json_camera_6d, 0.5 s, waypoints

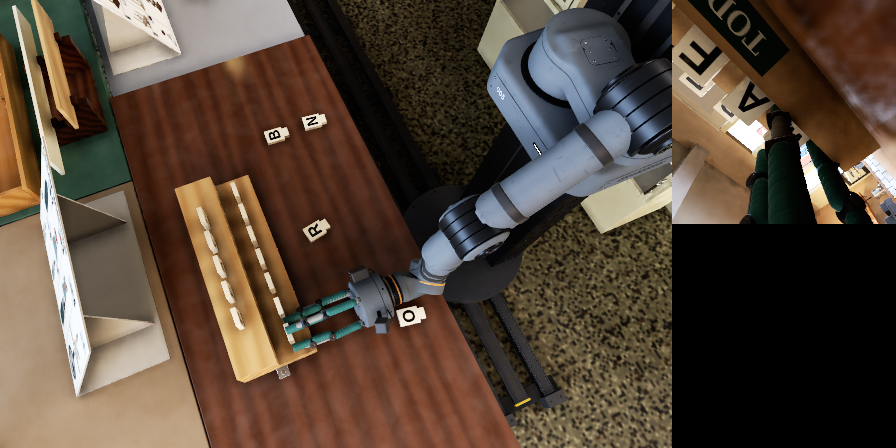R -84 213 932, -92 35 -15, -1 37 93, 49. Base. Camera 1013, 1 -37 -93
{"arm": {"position": [-0.084, 0.213, 0.932], "rotation": [-0.382, -0.860, 0.338, -0.007, 0.369, 0.930], "gripper": 0.049}, "base": [0.000, 0.000, 0.000]}

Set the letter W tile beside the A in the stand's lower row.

{"arm": {"position": [-0.061, 0.202, 0.929], "rotation": [-0.383, -0.861, 0.336, 0.034, 0.350, 0.936], "gripper": 0.054}, "base": [0.000, 0.000, 0.000]}
